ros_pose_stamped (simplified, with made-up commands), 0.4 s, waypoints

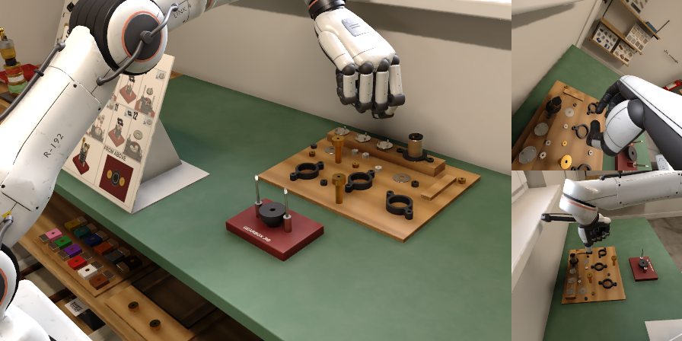R 757 -80 139, 0 0 -100, -19 -98 0, 6, tips 24 47 155, 25 87 156, 9 62 105, -14 57 94, -31 55 85. Base. Camera -20 -633 566, 58 65 -49, 71 -70 -8
pose: {position: {x: 0.7571, y: -0.0802, z: 0.1388}, orientation: {x: 0.995, y: -0.096, z: -0.001, w: 0.002}}
gripper: {position: 0.0064}
thumb: {thumb_x: 0.0245, thumb_y: 0.0466, thumb_z: 0.1551}
index: {index_x: 0.0253, index_y: 0.0869, index_z: 0.1564}
middle: {middle_x: 0.0088, middle_y: 0.0617, middle_z: 0.1052}
ring: {ring_x: -0.0140, ring_y: 0.0570, ring_z: 0.0940}
little: {little_x: -0.0305, little_y: 0.0554, little_z: 0.0851}
base: {forward: 0.0000, left: 0.0000, turn_left: 0.000}

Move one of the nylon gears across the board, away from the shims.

pose: {position: {x: 0.7318, y: -0.0800, z: 0.1287}, orientation: {x: 0.995, y: -0.096, z: -0.004, w: 0.004}}
thumb: {thumb_x: 0.0245, thumb_y: 0.0467, thumb_z: 0.1551}
index: {index_x: 0.0254, index_y: 0.0865, index_z: 0.1570}
middle: {middle_x: 0.0086, middle_y: 0.0623, middle_z: 0.1051}
ring: {ring_x: -0.0141, ring_y: 0.0570, ring_z: 0.0940}
little: {little_x: -0.0303, little_y: 0.0554, little_z: 0.0852}
base: {forward: 0.0000, left: 0.0001, turn_left: 0.000}
